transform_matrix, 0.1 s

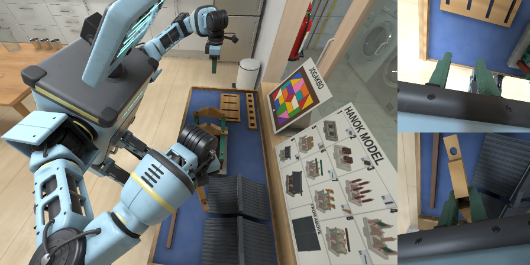R 478 -204 972, 0 0 -100, 82 57 0, 18. L 402 363 1033, 0 0 -100, 15 -99 0, 39. Base. Camera 549 -438 1506, -18 62 -76, 96 27 -1
right matrix: -0.569 0.822 -0.003 0.478 0.822 0.569 0.002 -0.204 0.004 -0.002 -1.000 0.972; gripper: 0.018
left matrix: 0.989 0.150 0.003 0.402 0.150 -0.989 0.003 0.363 0.003 -0.002 -1.000 1.033; gripper: 0.039
base: 0.000 0.000 0.000

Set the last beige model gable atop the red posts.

right matrix: -0.697 0.717 -0.004 0.476 0.717 0.697 0.002 -0.184 0.004 -0.002 -1.000 0.979; gripper: 0.000
left matrix: 0.989 0.150 0.003 0.402 0.150 -0.989 0.003 0.363 0.004 -0.002 -1.000 1.033
